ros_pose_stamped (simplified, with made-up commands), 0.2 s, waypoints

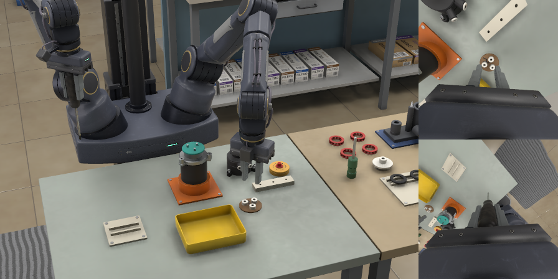R 338 -233 327, 0 0 -100, -67 -74 0, 29. L 527 197 87, -1 0 -100, 71 71 0, 29. Base. Camera 1968 -352 1146, -82 24 -52, 30 95 -2
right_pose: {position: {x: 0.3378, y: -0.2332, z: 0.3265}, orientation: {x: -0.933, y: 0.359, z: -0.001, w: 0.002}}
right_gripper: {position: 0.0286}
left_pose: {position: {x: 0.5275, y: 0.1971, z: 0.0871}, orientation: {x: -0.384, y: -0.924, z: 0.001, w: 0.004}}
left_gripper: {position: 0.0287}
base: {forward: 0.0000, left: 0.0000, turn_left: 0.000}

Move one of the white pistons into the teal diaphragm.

right_pose: {position: {x: 0.3379, y: -0.2334, z: 0.3267}, orientation: {x: -0.933, y: 0.359, z: -0.001, w: 0.002}}
right_gripper: {position: 0.0186}
left_pose: {position: {x: 0.5317, y: 0.2022, z: 0.0519}, orientation: {x: -0.431, y: -0.903, z: 0.002, w: 0.000}}
base: {forward: -0.0001, left: 0.0000, turn_left: 0.000}
